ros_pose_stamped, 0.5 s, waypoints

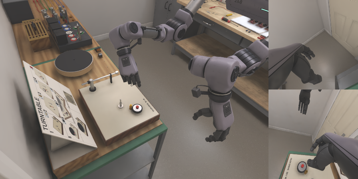R 603 -149 1126, -20 18 -96, 49 87 6, 15, tips 15 25 124, 22 67 126, 5 43 75, -11 40 66, -27 38 59. L 589 197 1168, 0 -32 -95, -11 -94 31, 66, tips 15 -8 125, 24 -89 126, 5 -90 125, -14 -88 122, -36 -87 109. Base. Camera 1001 295 1697, -45 -52 -72, -78 63 4
right_pose: {position: {x: 0.6035, y: -0.1490, z: 1.1261}, orientation: {x: -0.249, y: -0.959, z: -0.062, w: 0.118}}
right_gripper: {position: 0.0153}
right_thumb: {thumb_x: 0.0150, thumb_y: 0.0249, thumb_z: 0.1242}
right_index: {index_x: 0.0223, index_y: 0.0672, index_z: 0.1256}
right_middle: {middle_x: 0.0050, middle_y: 0.0432, middle_z: 0.0745}
right_ring: {ring_x: -0.0113, ring_y: 0.0404, ring_z: 0.0659}
right_little: {little_x: -0.0270, little_y: 0.0376, little_z: 0.0591}
left_pose: {position: {x: 0.5894, y: 0.1974, z: 1.1684}, orientation: {x: 0.986, y: -0.053, z: 0.010, w: 0.159}}
left_gripper: {position: 0.0661}
left_thumb: {thumb_x: 0.0153, thumb_y: -0.0083, thumb_z: 0.1249}
left_index: {index_x: 0.0243, index_y: -0.0889, index_z: 0.1255}
left_middle: {middle_x: 0.0050, middle_y: -0.0898, middle_z: 0.1253}
left_ring: {ring_x: -0.0145, ring_y: -0.0880, ring_z: 0.1217}
left_little: {little_x: -0.0365, little_y: -0.0872, little_z: 0.1093}
base: {forward: 0.0000, left: 0.0000, turn_left: 0.000}

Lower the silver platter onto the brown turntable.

right_pose: {position: {x: 0.6016, y: -0.1449, z: 1.1201}, orientation: {x: -0.389, y: -0.893, z: -0.042, w: 0.223}}
right_gripper: {position: 0.0151}
right_thumb: {thumb_x: 0.0155, thumb_y: 0.0249, thumb_z: 0.1243}
right_index: {index_x: 0.0226, index_y: 0.0670, index_z: 0.1256}
right_middle: {middle_x: 0.0050, middle_y: 0.0432, middle_z: 0.0737}
right_ring: {ring_x: -0.0115, ring_y: 0.0404, ring_z: 0.0660}
right_little: {little_x: -0.0271, little_y: 0.0376, little_z: 0.0592}
left_pose: {position: {x: 0.5855, y: 0.1685, z: 1.1284}, orientation: {x: 0.944, y: -0.029, z: 0.012, w: 0.329}}
left_gripper: {position: 0.0637}
left_thumb: {thumb_x: 0.0153, thumb_y: -0.0073, thumb_z: 0.1248}
left_index: {index_x: 0.0242, index_y: -0.0859, index_z: 0.1255}
left_middle: {middle_x: 0.0050, middle_y: -0.0868, middle_z: 0.1253}
left_ring: {ring_x: -0.0146, ring_y: -0.0860, ring_z: 0.1217}
left_little: {little_x: -0.0369, little_y: -0.0865, little_z: 0.1094}
base: {forward: 0.0000, left: 0.0002, turn_left: 0.000}
